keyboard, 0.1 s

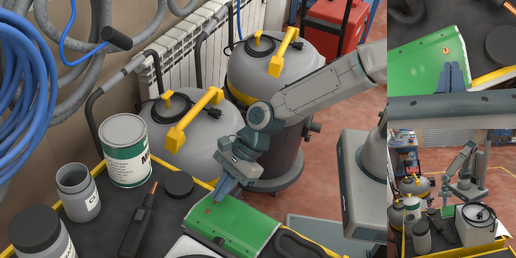R 60 788 560, -46 81 -36, -62 0 79, 1. Camera 1760, 0 71 71, 100 0 0

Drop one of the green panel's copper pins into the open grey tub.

> r5 x1
